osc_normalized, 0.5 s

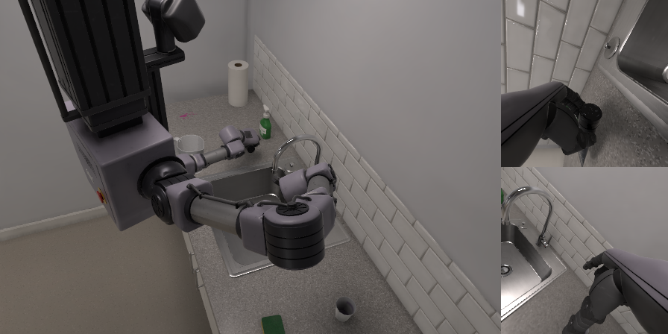R 398 -332 360, 0 0 -100, 100 0 0, 72, tips 15 -12 123, 26 105 125, 5 44 74, -11 40 66, -27 37 60. L 652 302 71, 25 49 -84, -95 29 -11, 32, tips 15 -23 124, 23 -70 125, 5 -71 125, -11 -40 60, -27 -38 55. Base. Camera -198 -780 1221, 46 57 -68, 80 -60 3

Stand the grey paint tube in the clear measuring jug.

[0.000, 0.000, 0.000, 0.000, 0.000, 0.000, -0.49, 0.000, 0.000, 0.000, 0.000, 0.000, 0.000, 0.000, 0.000, 0.000, 0.000, 0.000, 0.000, 0.000, 0.000, 0.000, 0.034, -0.425, 0.559, -0.631, 0.241, -0.027, 0.63, 0.000, 0.000, 0.000, 0.000, 0.000, 0.000, 0.000, 0.000, 0.000, -0.001, -0.011, -0.019, -0.001, -0.011, -0.021, 0.000, 0.000, 0.000]
